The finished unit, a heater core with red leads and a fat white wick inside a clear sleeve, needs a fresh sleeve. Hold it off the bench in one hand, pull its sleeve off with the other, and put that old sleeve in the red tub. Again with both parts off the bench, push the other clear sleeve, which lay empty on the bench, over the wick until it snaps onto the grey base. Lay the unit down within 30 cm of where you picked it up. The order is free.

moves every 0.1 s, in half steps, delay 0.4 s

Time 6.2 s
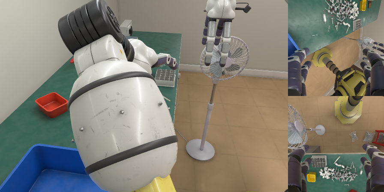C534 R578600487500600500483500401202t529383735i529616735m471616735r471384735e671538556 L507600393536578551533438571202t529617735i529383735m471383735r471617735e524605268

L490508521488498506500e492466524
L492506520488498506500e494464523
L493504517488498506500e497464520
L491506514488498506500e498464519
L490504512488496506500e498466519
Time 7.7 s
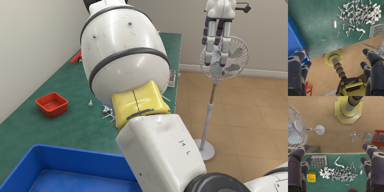C534 R578600487500600500483500401202t529383735i529616735m471616735r471384735e671538556 L499605405524594525535468588202t529617735i529383735m471383735r471617735e520578286

L490496498494498505500e506476508
L492496497494498505500e507478505
L491496496494496505500
L494496497494496505500e506480503
L494496497495498503500
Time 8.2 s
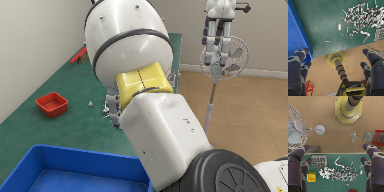C534 R578600487500600500483500401202t529383735i529616735m471616735r471384735e671538556 L496605404519597518533477592202t529617735i529383735m471383735r471617735e521572289

L494496497495498503500e506482503
L494498497e505486502
L496498497497498504500e506488499
L498496496e504492500
L499498498
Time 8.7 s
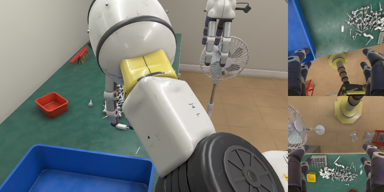C534 R578600487500600500484500401202t529383735i529616735m471616735r471384735e671538556 L494604403515598513531483593202t529617735i529383735m471383735r471617735e522567291

L497498499498500501500
hold
L500500500
hold
hold
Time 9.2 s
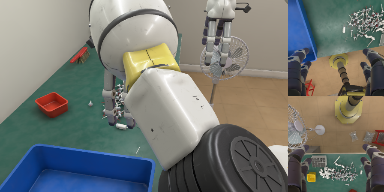C534 R578600487500600500483500401202t529383735i529616735m471616735r471384735e671538556 L493603402513598511530485594202t529617735i529383735m471383735r471617735e523564291

hold
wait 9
R494498505496504500500t500511500i500490500m500490500r500510500 L500504504t500489500i500511500m500511500r500489500
R486496512489510501500t500512500i500488500m500488500r500512500 L497508508t500488500i500512500m500512500r500488500
R473494521479520504500t500510500i500489500m500489500r500511500 L497514515499500498500t500489500i500511500m500511500r500489500
R461494529471528506500t500506499i500490499m500490499r500510499 L495520521498500496500t500494500i500511500m500511500r500489500
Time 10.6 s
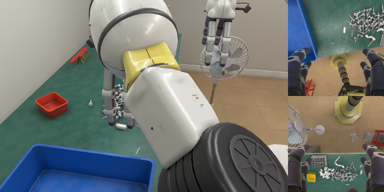C534 R578600487500600500483500401202t529383735i529616735m471616735r471384735e671538556 L493603402513599511530486594202t529617735i529383735m471383735r471617735e523564292

R450492537464536509500t500505500i500489500m500489500r500511500 L493526526498500496500t500495500i500511500m500511500r500489500
R443492543460540514500t500506500i500489500m500489500r500511500 L491528530500500496500t500495500i500511500m500511500r500489500
R443494543459542517500t500507500i500488500m500488500r500512500 L491530530500500496500t500493500i500511500m500511500r500489500
R445498542458542519500t500508500i500489500m500489500r500511500 L492532529498500496500t500492500i500511500m500511500r500489500
R445504542460540523500t500508500i500489500m500489500r500511500 L491532527498500496500t500492500i500511500m500511500r500489500e493500522
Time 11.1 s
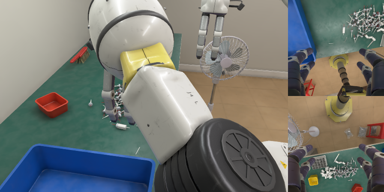C534 R570599492495598482465481408173t529399735i529597735m471597735r471403735e674545563 L492607406515598509530486594173t529601735i529403735m471403735r471597735e522564295

R445508542463542528500t500508500i500488500m500488500r500512500 L491534527t500492500i500511500m500511500r500489500
R447514541465542532500t500509500i500488500m500488500r500512500 L494532528501502497500t500491500i500511500m500511500r500489500
R450518537467542533500t500509500i500488500m500488500r500512500 L494532523501500497500t500491500i500511500m500511500r500489500
R458520533473536530500t500510500i500488500m500488500r500512500 L494526519499500498500t500491500i500511500m500511500r500488500
R466516522479528524500t500510500i500488500m500488500r500512500e557530536 L494522514499500498500t500491500i500512500m500512500r500488500
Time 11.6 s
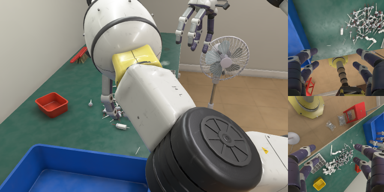C534 R555598500472587458443450435147t529410735i529582735m471582735r471418735e683555576 L490615413519598508530487595147t529590735i529418735m471418735r471582735e519565301

R472516516482522523500t500510500i500488500m500488500r500512500e557484514 L496518513t500490500i500512500m500512500r500488500
R472516516484522522500t500510500i500488500m500488500r500512500e562434490 L496520513t500490500i500512500m500512500r500488500
R473518518487524523500t500511500i500488500m500488500r500512500e560406471 L497522511499500498500t500490500i500512500m500512500r500488500
R474520520489524522500t500512500i500488500m500488500r500512500e548396457 L497518513t500489500i500512497m500512497r500488497
R473522521489524522500t500512500i500488500m500488500r500512500e529400447 L497520511t500488499i500512489m500512489r500488488
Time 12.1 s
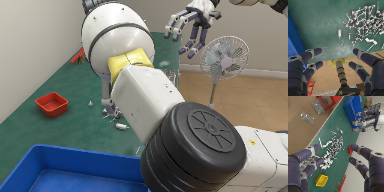C534 R542602508441567454441426468113t529425735i529564735m471564735r471437735e698567589 L489621418521597507530486594115t529576735i529435735m471435735r471565735e517567307

R470524520490526523500t500512500i500488500m500488500r500512500e511396434 L496524513501500497500t500488500i500511484m500511484r500489484
R466528522489530526500t500512500i500488500m500488500r500513500 L494532519t500488498i500512480m500512480r500488480
R469526523492528524500t500512500i500488500m500488500r500512500 L493536522499500498500t500488491i500511486m500511486r500489487
R479520520495522516500t500512500i500488500m500488500r500511500e472434433 L493538522499500498500t500488484i500510493m500510493r500490493
R489510513500514509500t500513500i500494500m500494500r500506500e481458454 L496536522499500498500t500489481i500507498m500507498r500493498
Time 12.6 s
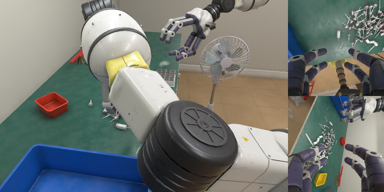C534 R533606512421548461452413489076t529443735i529545735m471545735r471455735e709547583 L488627421523597507530487594077t529558734i529455728m471455728r471544727e516568310

Rt500513500i500496500m500496500r500504500e489472470 L495538521499500498500t500489485
Rt500501499i500497499m500497499r500503499 L494538519499500498500t500491492
R502498499t500505497i500488496m500488496r500512496 L494536519501500497500t500493497
Rt500501500i500499500m500499500r500501500 L494534519501500497500t500504502i500504499m500504499r500496499
Rt500509499i500492498m500493498r500508498 L495530516t500497497i500511495m500511495r500489495e495506516
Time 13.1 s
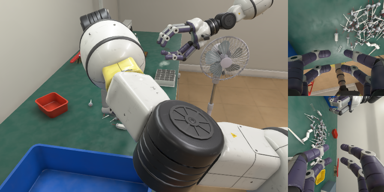C534 R527610518409532473466406502041t529464735i529530735m471530735r471470735e705532570 L487636427526596506530487595041t529538716i529471711m471471711r471529711e513572315

Rt500514497i500485495m500485495r500515495 L497524513500500500500t500497499i500503499m500503499r500497499
Rt500517494i500478491m500478491r500522491 L500514509i500497501m500497501r500504501
R499500498t500497502i500510503m500509503r500490503 L500510504r500507503
Rm500517506
Li500498501m500498501
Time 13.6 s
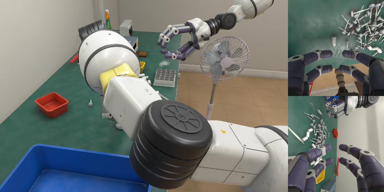C534 R527610518409533474466406501024t529472733i529522733m471522733r471478733e705530568 L485645431529596505530486595027t529531710i529478708m471478708r471522708e511575321

hold
Lt500497500i500501500m500501500r500499500
Rt500499500 L500506500r500498499
L502516499t500495498i500506497m500506497r500494497
L503534496t500499499i500503499m500502499r500497499
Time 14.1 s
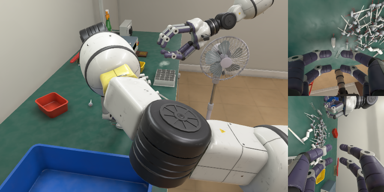C534 R527610517409533474466406501030t529472734i529528734m471527734r471472734e704529567 L485647432528596505530487595030t529528710i529473710m471473710r471528710e511576321

L504552495501498497500t500497499i500506498m500506498r500494498
L506558495t500501501i500500501m500500501r500500501
L504554495t500498499i500504499m500504499r500497499e496518488
L503542496t500502501i500497502m500497502r500503502
L502532499
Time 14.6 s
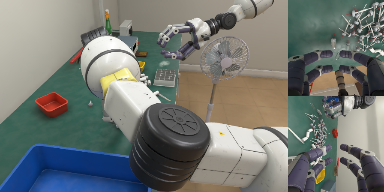C534 R527610517409533474466406501031t529472734i529528734m471528735r471472734e704529567 L486653432528596505529487595021t529524709i529477709m471477709r471523709e510579320

L500522500
L500514500
L500506500
L500504500
hold
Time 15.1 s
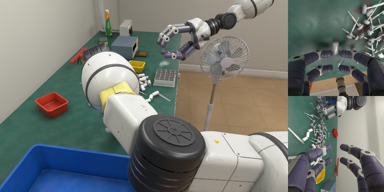C534 R527610517409533474466406501031t529472734i529528734m471528735r471472734e704529567 L487664431529595505529486595023t529524710i529476710m471476710r471524710e510582319

hold
Lt500498500i500501500m500501500r500499500
L500500500501498502500t500494500i500505500m500505500r500495500
L502502499
L502502499500498500500t500496500i500505500m500505500r500495500
Lt500497500i500505500m500505500r500495500
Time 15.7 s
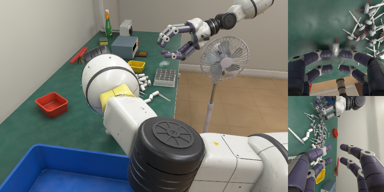C534 R527610517409533474466406501031t529472734i529528734m471528735r471472734e704529567 L487665431529596506529486595023t529524710i529476710m471476710r471524710e509583318

Lt500502500i500499500m500505500
Li500499500m500505500r500495500
Lm500505500r500495500
Lm500505500
Lm500505500r500495500
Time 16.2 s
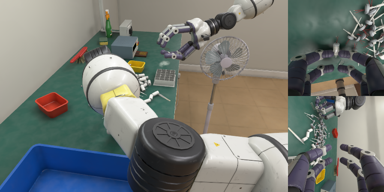C534 R527610517409533474466406501031t529472734i529528734m471528735r471472734e704529567 L487665431528596506527486595013t529519711i529481711m471482710r471518710e510583318

Lt500496499i500505498m500503498r500497498
Lt500490496i500514493m500512493r500488493
Lt500499500i500500501m500502500r500497500
Lt500494497i500508496m500508496r500492496
Lt500489494i500517491m500517491r500484491
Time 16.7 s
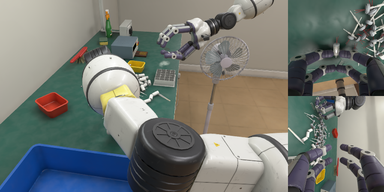C534 R527610517409533474466406501031t529472734i529528734m471528735r471472734e704529567 L487665431529596506527486595016t529521710i529480711m471489711r471512711e510583318

Lt500484491i500524486m500523485r500477485
hold
Lt500483490i500525485m500523485r500476485
L500500500i500525486r500477486
L500494500
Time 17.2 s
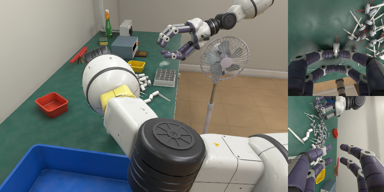C534 R527610517409533474466406501031t529472734i529528734m471528735r471472734e704529567 L487665431528596506527486595012t529519710i529481710m471491710r471510710e510583318

L500484500
L500468500
L499454503498502501500
L502442512498510501500e505470527
L506432524498520501500e504464547
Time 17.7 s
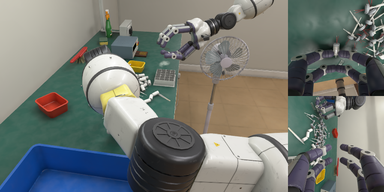C534 R527610517409533474466406501031t529472734i529528734m471528735r471472734e704529567 L487665431529596506527486595012t529518711i529481711m471491710r471510709e510583318

L509424540496532502500e504460577
L510418554495544503500
R501500502 L513422565493552504500
R501500502498500501500 L515426573491558505500
R499500498 L516434575492560506500e526458633
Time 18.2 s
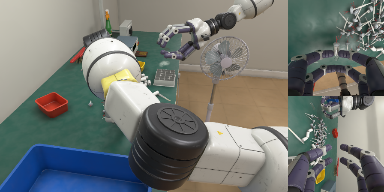C534 R526610517409533474466406501031t529472734i529528734m471528735r471472734e704529567 L487648435529596502540486591012t529518711i529481711m471491710r471510709e511576326

R495502496 L519438576492562506500e544436628
R487504489e485508501 L517446572493560508500e557422619
R477506482e474510498 L517452572496560509500e557434606
R465512471e459512494 L518462574497560511500e559444596
R454512463e447514489 L516470570498560510500e553458585
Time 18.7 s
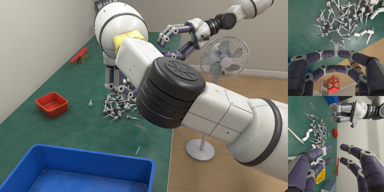C534 R526610517409533474466406502031t529472734i529528734m471528735r471472734e704529567 L490631450524596487576490564012t529518711i529481711m471491710r471510709e514568350

R449514459e441516486 L515474564498554510500
R449514459e440518484 L514482553500546509500
R451514462e445518486 L509488538501532506500
R460510467e455516487 L506492524500520504500
R472506476e469514493 L502498512502510504500
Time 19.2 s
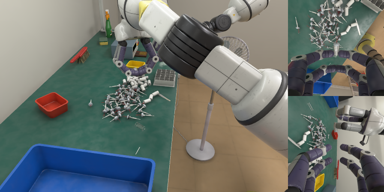C534 R518613511409533474466406502031t529472734i529528734m471528735r471472734e696532566 L494620468508596475599496516012t529518711i529481711m471491710r471510709e528554377

R483504484e480512497
Re492508502 L499500498501500502500
R497500499 L500500500
hold
hold
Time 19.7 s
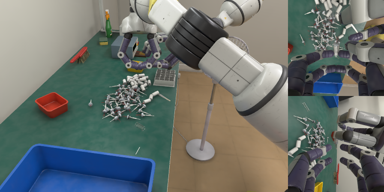C534 R507616502409533474466406502031t529472734i529528734m471528735r471472734e683536562 L495618476499597474600500494012t529518711i529481711m471491710r471510709e533552386

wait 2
R496502497
R491504496e491508500
R484506495500502500500e484512499 L500500500
R478508493
R474510489
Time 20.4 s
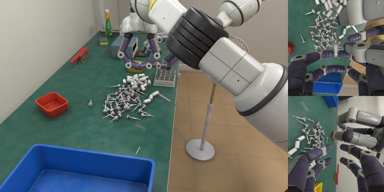C534 R507616502409532474466406502031t529472734i529528734m471528735r471472734e682537562 L495618475498597474600500495012t529518711i529481711m471491710r471510709e533552386

R472512490
R473510491
R475508491498502501500
R482506491
R488504495
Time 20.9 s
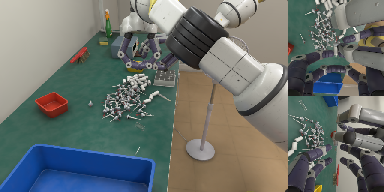C534 R502617500409533475466406502031t529472734i529528734m471528735r471472734e678539561 L496618475498597474600500495012t529518711i529481711m471491710r471510709e533551386

hold
hold
R500500500
hold
Rt500504500i500495500m500495500r500505500
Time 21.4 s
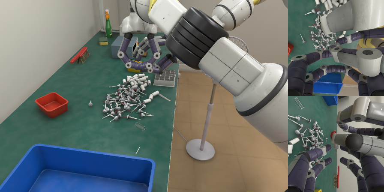C534 R497619498409532475466406503031t529472734i529528734m471528735r471472734e672542559 L495618475498597474600500495012t529518711i529481711m471491710r471510709e533552386

hold
Rt500504500i500495500m500495500r500505500
Rt500504500i500495500m500495500r500505500
Rt500504500i500495500m500495500r500505500
Rt500504500i500495500m500495500r500505500
Rt500499500i500500499m500495500r500505500
Rm500495500r500505500
